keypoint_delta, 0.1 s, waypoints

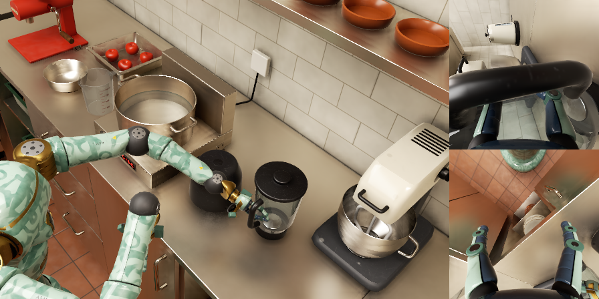R -118 961 633, 0 100 0, 4 0 100, 83, tips 0 -50 96, 0 49 97. L 189 994 775, 83 28 -48, -22 96 19, 0, tips 0 2 96, 0 -3 96. Camera 1120, 5 69 72, 100 -7 0

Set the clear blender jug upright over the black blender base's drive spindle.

R500500501500501499500501499 L511504493500498501499498500t500499498i500505497
